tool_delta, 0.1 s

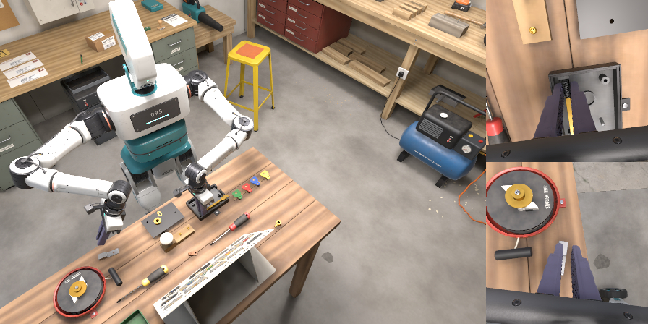R -519 1111 562, -46 86 -22, -44 0 90, 13. L -169 1196 738, 0 100 0, -65 0 76, 12. Base. Camera 2103, 0 77 64, 100 0 0

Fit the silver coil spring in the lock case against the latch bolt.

R500500500 L501497469501500500501
